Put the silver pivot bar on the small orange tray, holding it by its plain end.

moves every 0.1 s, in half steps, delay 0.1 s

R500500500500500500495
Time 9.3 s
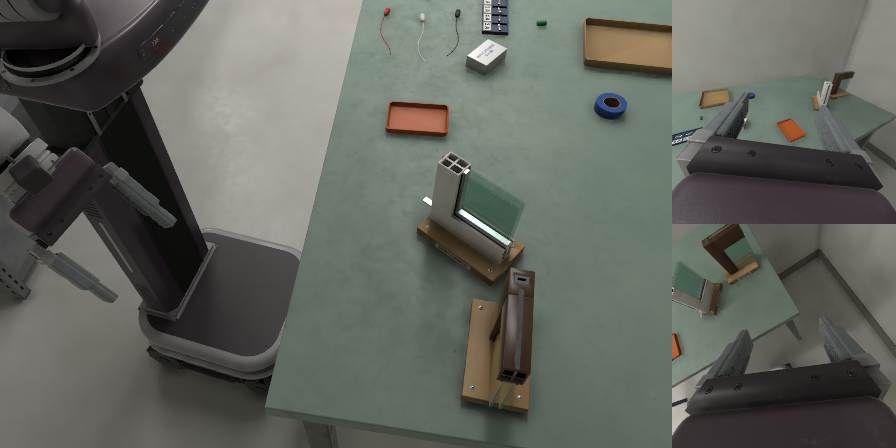C554 R442629334563573473451510413094e406519366 L495627495578507437437514424094e455557549

R508506499502500502500
R518514498501500506495
R534528498503500510500 L500498498
R550540501505500515495
R566552507508500519500
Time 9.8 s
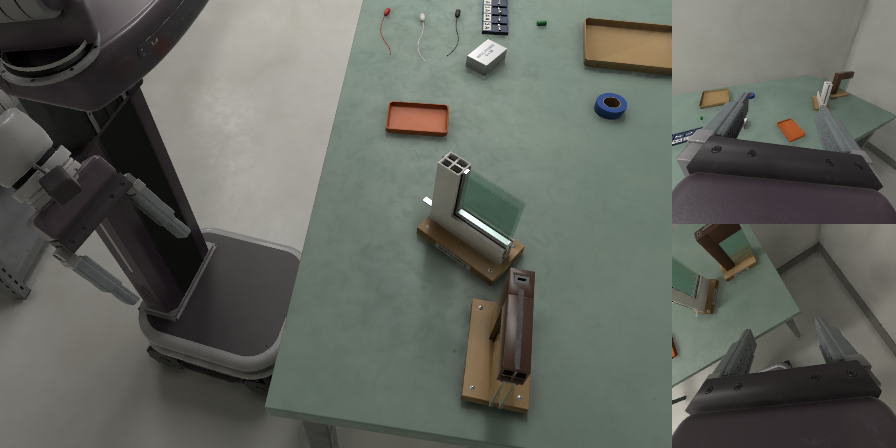C554 R448633333558577475451509414079e410521365 L495627495578507437437514424094e455557549

R575556514508502521495
R580556524508502523500
R579554534508502521495
R578550544508504519500
R577548550506504517495
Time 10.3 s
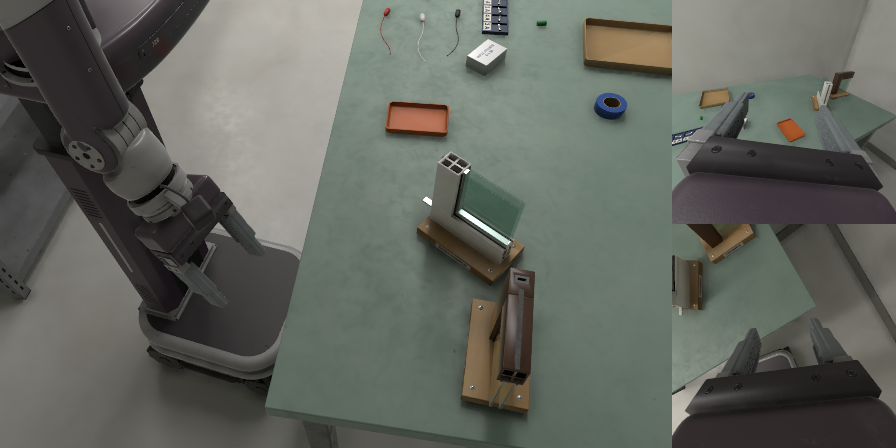C554 R468649339542589480448505415069e429530366 L495627495578507437437514424094e455557549

R574544558507504515500
R574540562505506513495
R573536568505506511500
R569532574505506509495
R564530577501506506500
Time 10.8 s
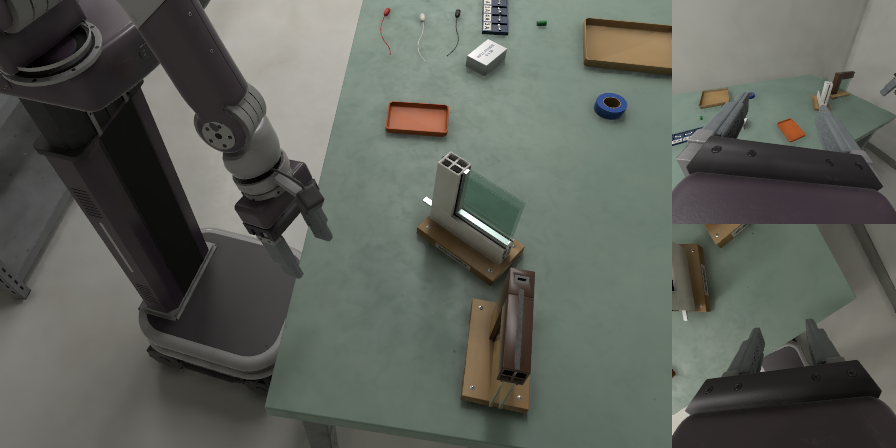C554 R488660355528594482443502418054e439544380 L496627495578507437437514424094e455557549

R564530577502506502494e553530536
R569528576500506500500
R568528577500508498495e552530540
R564526579496508496500
R564524579495508493496e545536549
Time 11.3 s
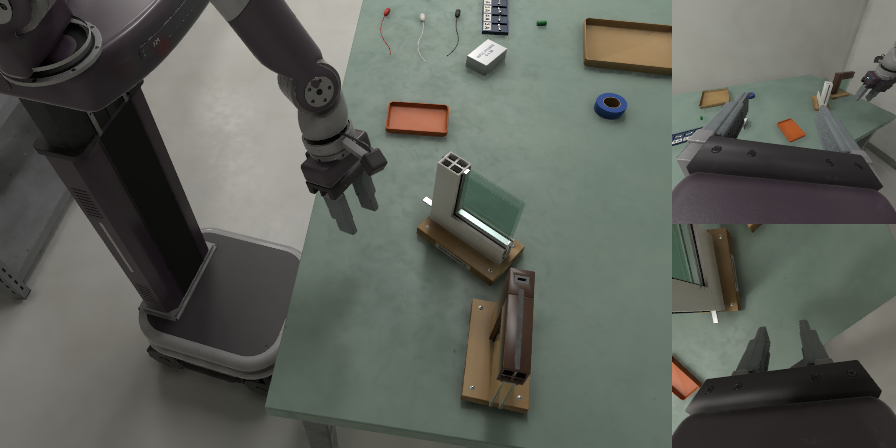C554 R505668376524595480437500422043e450555391 L496627495578507437437514424094e455557549

R565522575493508489500
R567524573490508485500e535550554 Le500500502
R564524563486508480500
R559522550484508480500
R549516535486506480500
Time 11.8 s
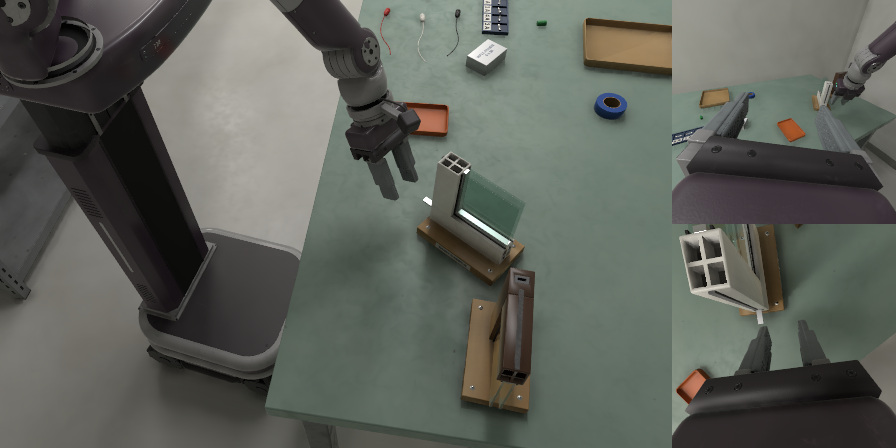C554 R522675395532589468431499427039e459568405 L496627495578507437437514424094e455557550

R536512522488504483500
R523508510491502487500
R516504506493500491500
R508502501497500494500
R502500500
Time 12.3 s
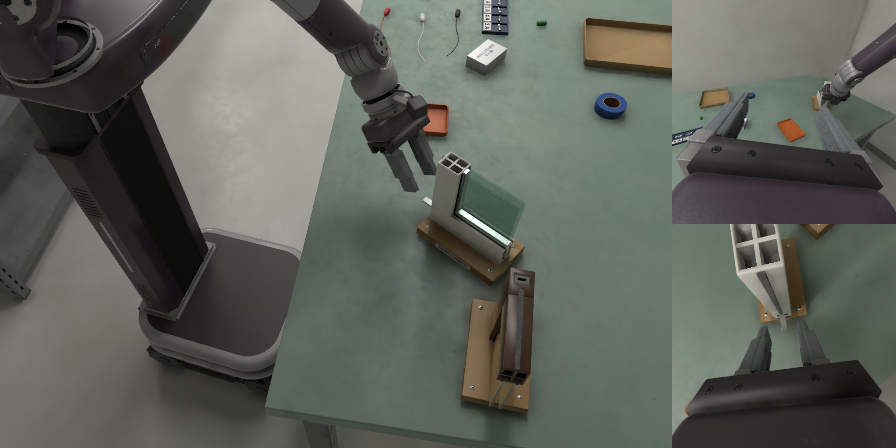C554 R530678400540582459429499429039e460579412 L496627495578507437437514424094e455557550

hold
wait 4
R496498498
hold
hold
R498500496500500500495
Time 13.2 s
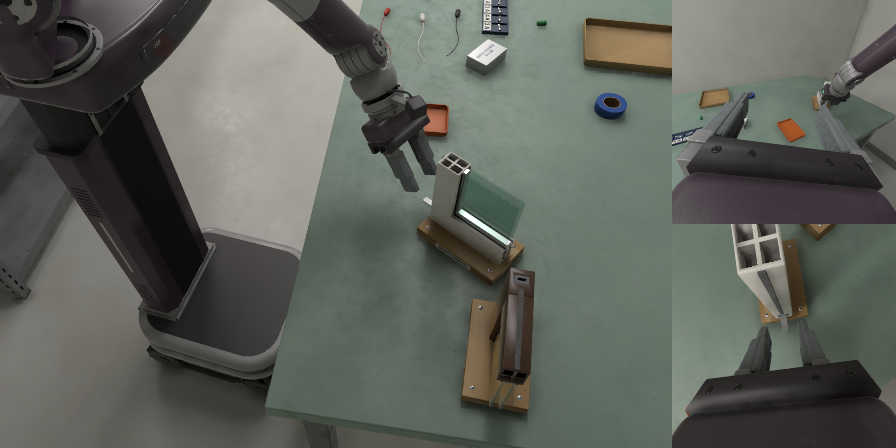C554 R530678400541581459429500429039e460580412 L496627495578507437437514424094e455557550

R501508494
R503518492500500500492
R507528491
R509532489500500498495
R509530489
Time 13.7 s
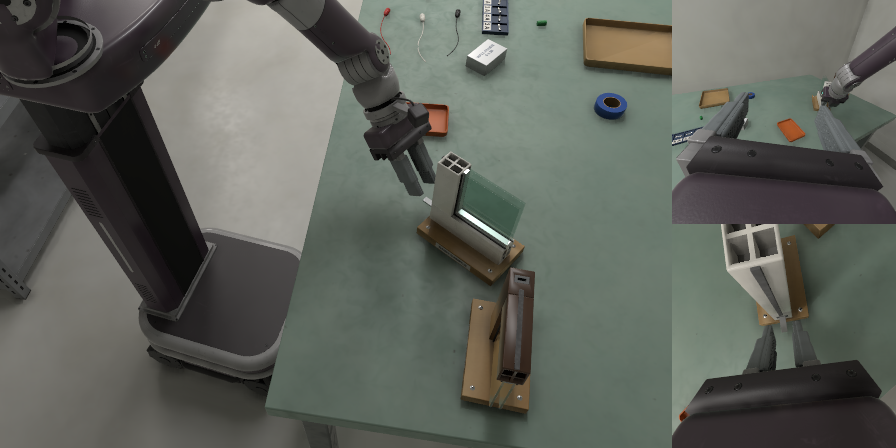C554 R531682398541581459429500430026e461583411 L496627495578507437437514424094e455557550

R507522489500498500500e516516498
R505514490
R503508494
R500504496
R498500498500500498497
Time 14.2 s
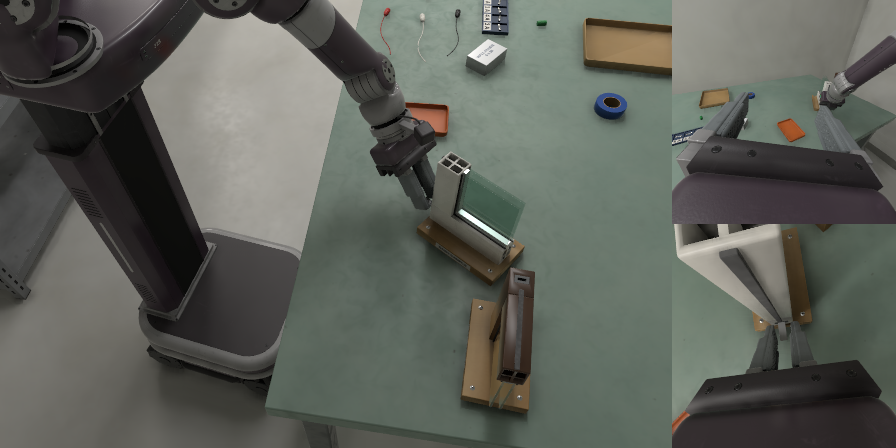C554 R533688396541581459430500429021e464588410 L496627495578507437437514424094e455557550

R498498500
R498498500500500500482
hold
hold
hold
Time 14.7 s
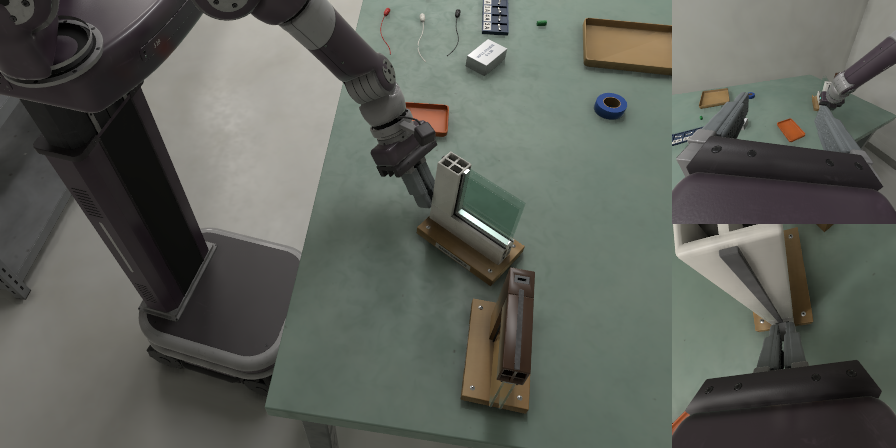C554 R533688396541581459430500429009e464589410 L496627495578507437437514424094e455557550

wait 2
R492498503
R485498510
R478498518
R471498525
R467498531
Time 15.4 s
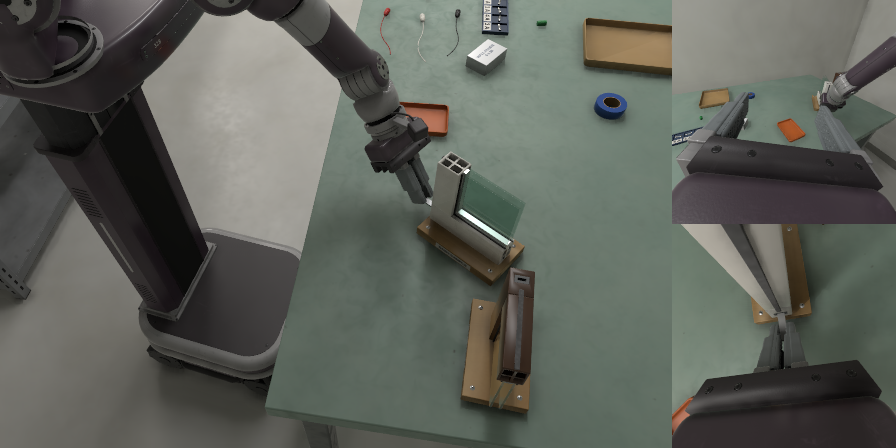C554 R530688399541581459430500429009e463588412 L496627495578507437437514424094e455557550

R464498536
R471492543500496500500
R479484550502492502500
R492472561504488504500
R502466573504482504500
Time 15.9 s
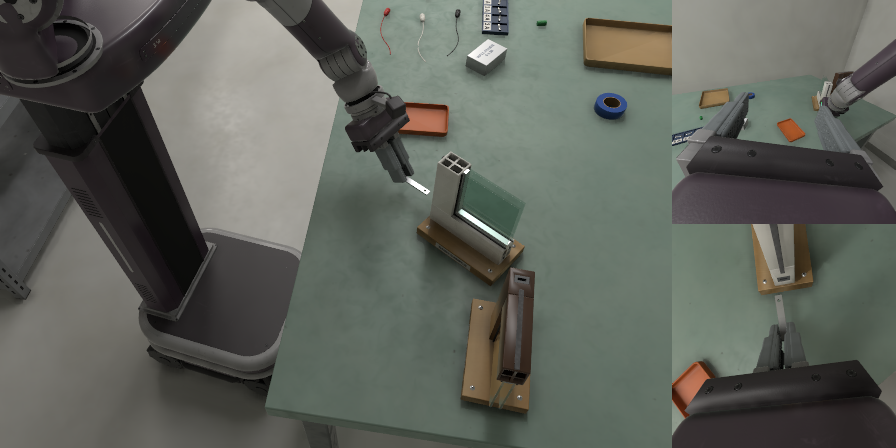C554 R523685411542582461432500426010e458585417 L496627495578507437437514424094e455557550

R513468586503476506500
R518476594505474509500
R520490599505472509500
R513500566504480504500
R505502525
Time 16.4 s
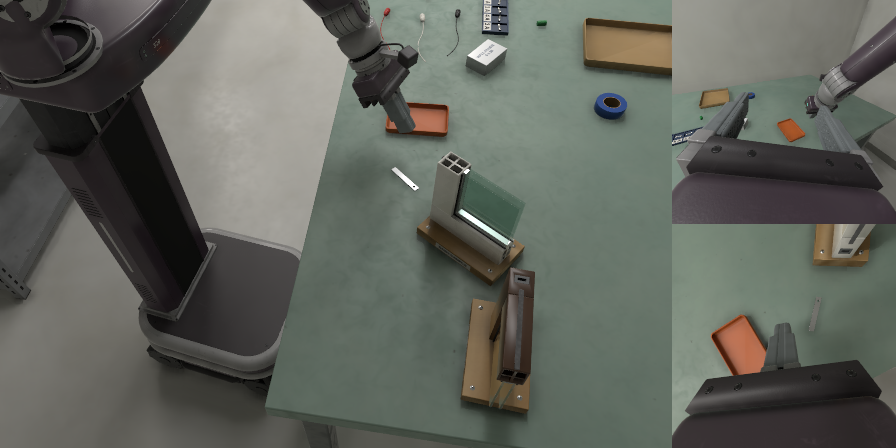C554 R527680434545585472450498414000e460579427 L496627495578507437437514424094e455557550

R502498502
hold
R496500498500500500510
R494502495502504502506
R493504489504510502503
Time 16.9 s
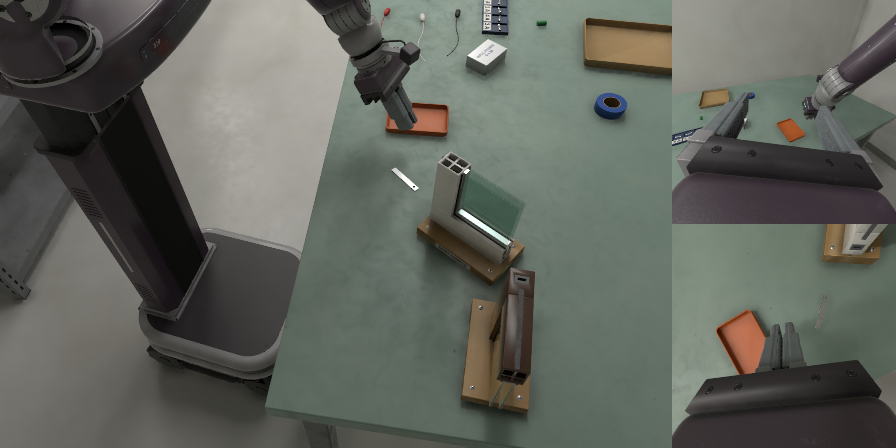C554 R527681435545585473451499413010e460580428 L496627495578507437437514424094e455557550

R490506481506518505500
R487510474505522507508
R483512470507526507500
R481512470509528509506
R485510472509526509500
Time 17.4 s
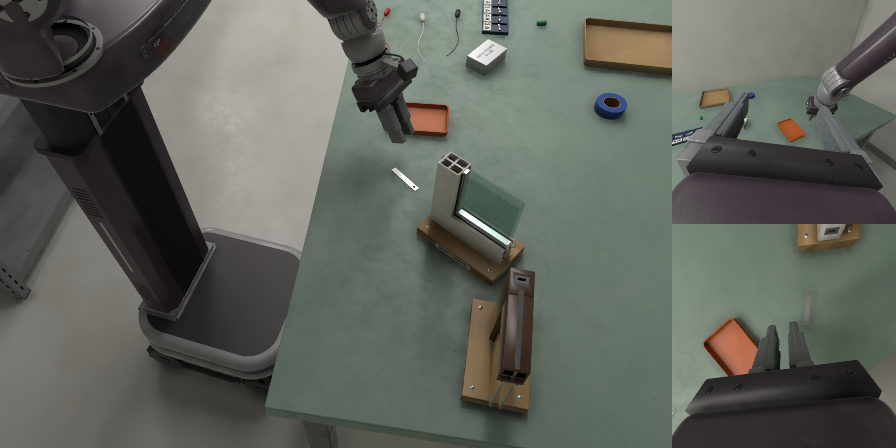C554 R524683429535589471435500424023e462580426 L496627495578507437437514424094e455557550

R487510474507522507504
R488508481506518505500
R490506485504514504500
R491504487504510502500
R493502491502506502500
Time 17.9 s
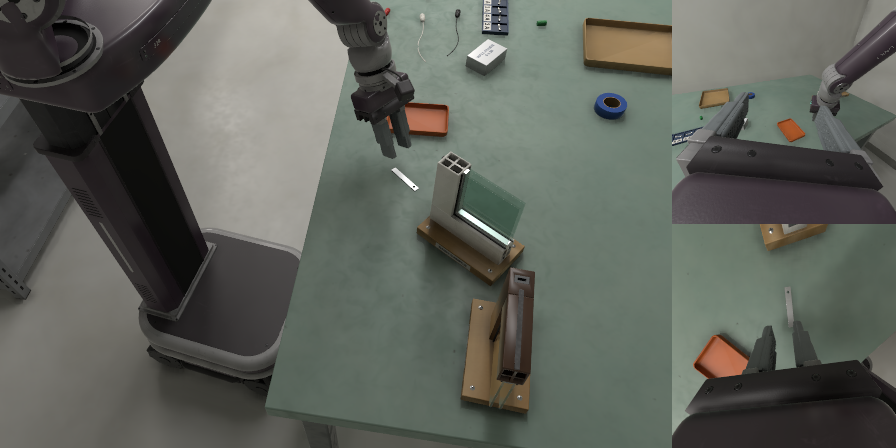C554 R521686424525592470423500436027e465580424 L496627495578507437437514424094e455557550

hold
hold
R500498498500502500497
R501508490
R502518480502504498496
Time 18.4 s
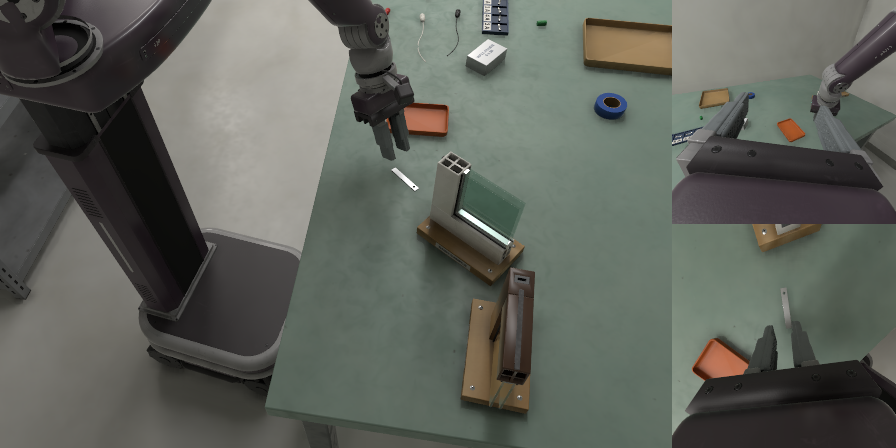C554 R521686424523593470421500438024e466580423 L496627495578507437437514424094e455557550

R502524476502506498500
R502524478500506500500
R500524484
R501522490500502500500
R498516496
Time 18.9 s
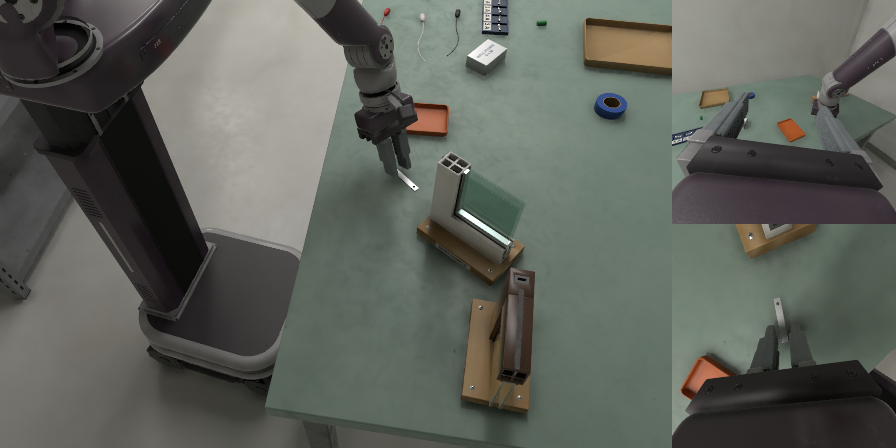C554 R522693419522593470419500441020e467585421 L496627495578507437437514424094e455557550

R498510500
R498504500
hold
R498502498500500498480
hold
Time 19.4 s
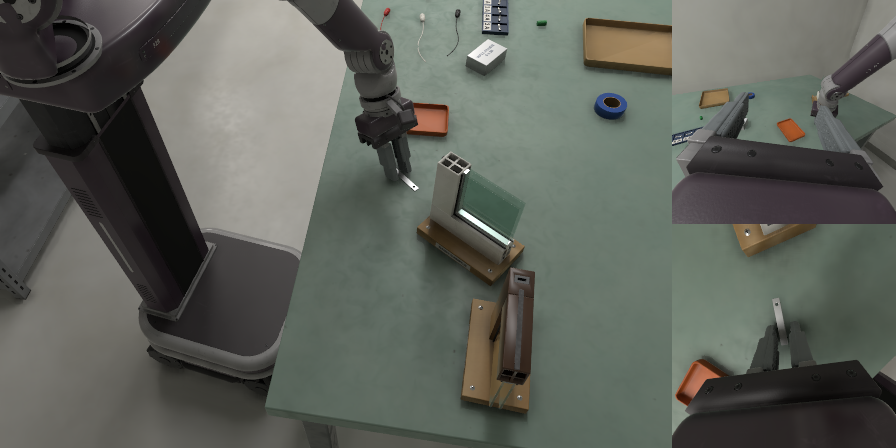C554 R522695419522593469419500442019e468588421 L495627495578507437437514424094e455557550

hold
hold
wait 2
R500486500
R500468502500498500500
R504450519500490502500
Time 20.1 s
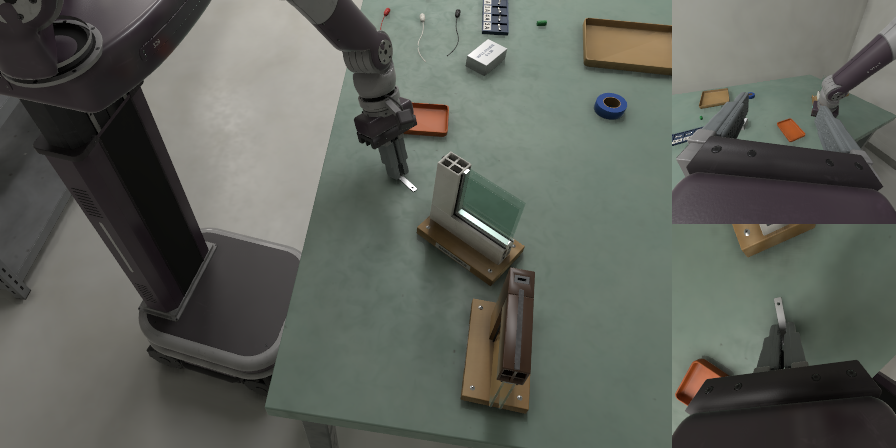C554 R522694419523593470419501442009e467587421 L496627495578507437437514424094e455557550

R508446537500482502500
R516462558500472500500
R520484575500464500500
R520500580500462500500
R522506579502462500500
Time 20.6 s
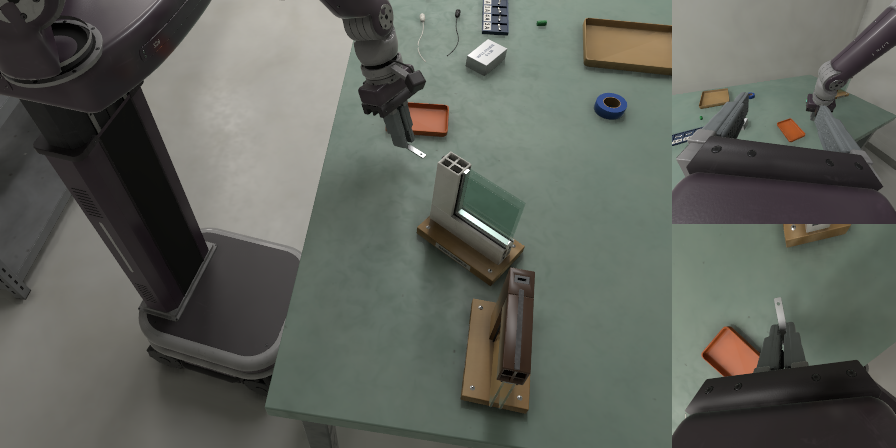C554 R525684431527593474432500427009e467579426 L495627495578507437437514424094e455557550

R521506573502464500500
R515506564502468500500
R513504552502474498500
R510502541502480498500
R507500529502486500500e497514508
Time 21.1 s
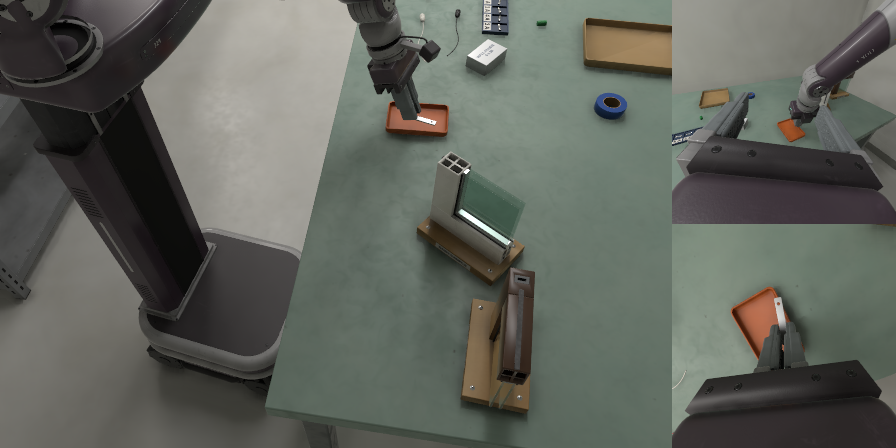C554 R530686449533593484457500410009e468584433 L496627495578507437437514424094e455557550

R504500519500490500500
hold
hold
hold
R496510500502500498500
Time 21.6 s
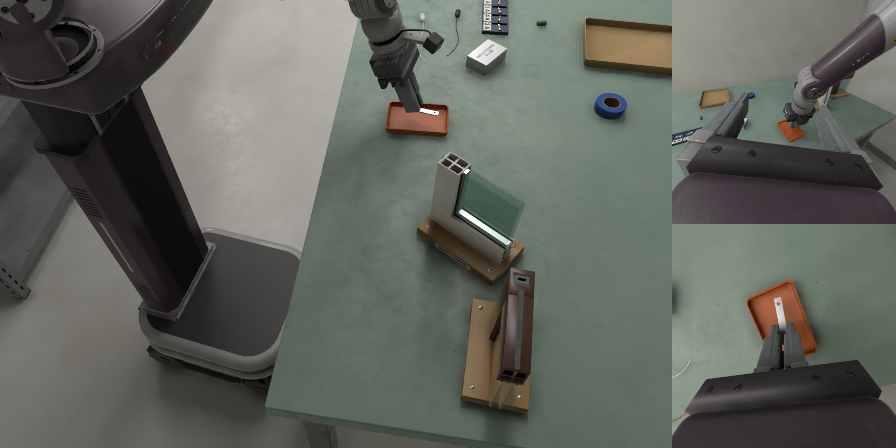C554 R532687453534593486464500407009e467586434 L496627495578507437437514424094e455557549

R494522501
R494526501
R496522502
R498516500
R500510500
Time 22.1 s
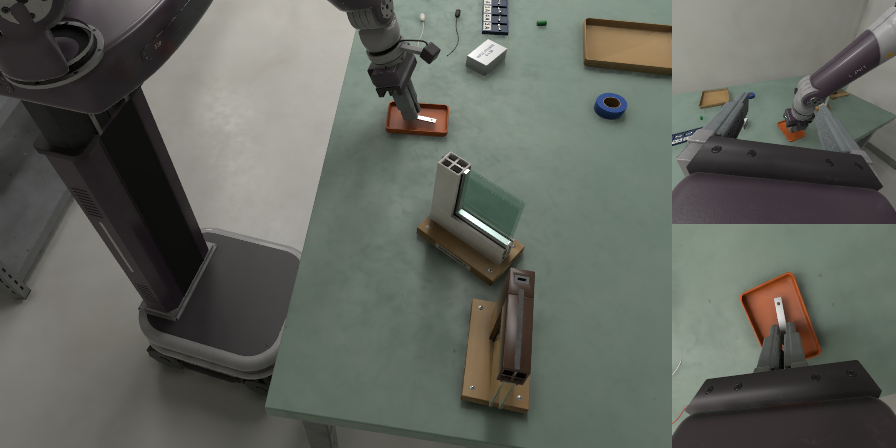C554 R531692454535593487464501407009e467591435 L496627495578507437437514424094e455557549

hold
R498500498
hold
hold
R498498498500500500510
R498498500500500500509
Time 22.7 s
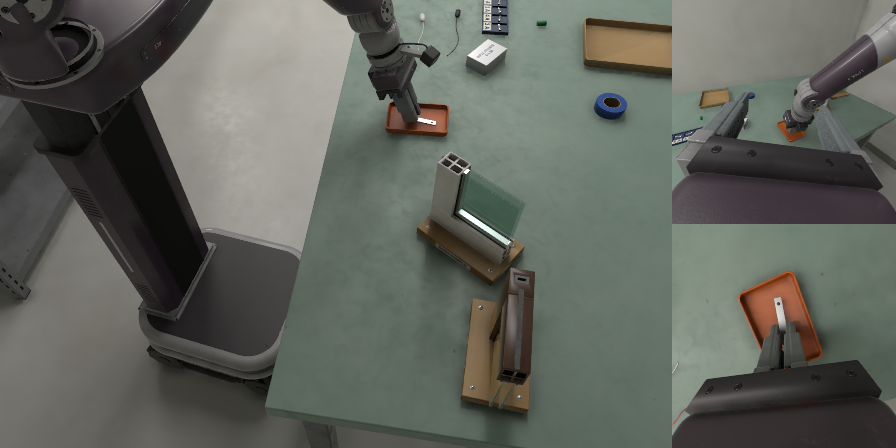C554 R531693454535593487464501407009e467592435 L496627495578507437437514424094e455557549

hold
hold
R498496498
R498484498
R496468496500500498517
R489450489498498496500
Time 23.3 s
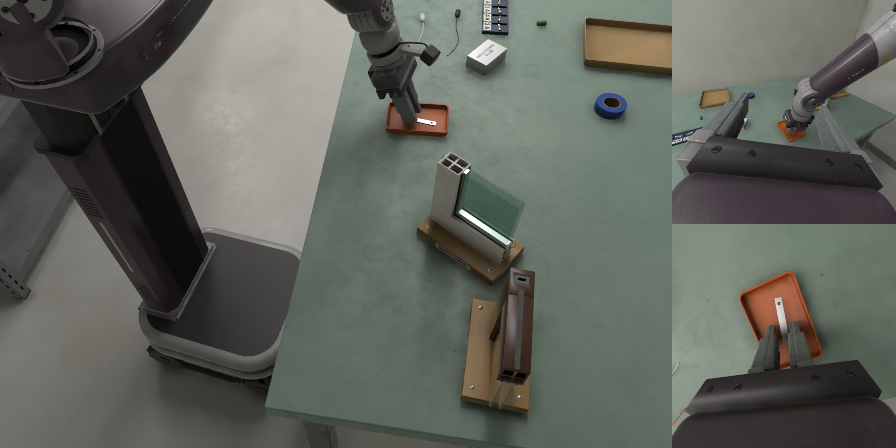C554 R531692454535593487464501407018e467591435 L496627495578507437437514424094e455557549

R482434478495498491532
R475428465493496485500
R470428459492496483522
R468438458492496485500
R475450467493496487507
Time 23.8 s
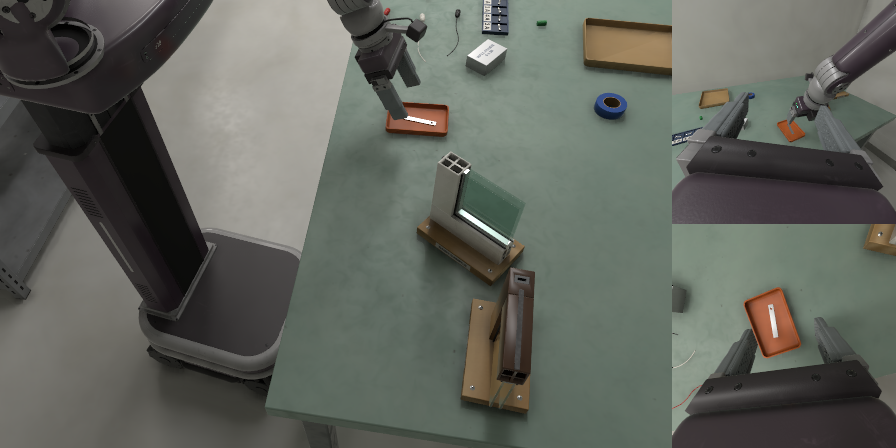C554 R527676448545588485467501406087e460574431 L496627495578507437437514424094e455557549

R482466476495498489500
R490478483497500494500
R495488491
R498496496498500500500
R498498498
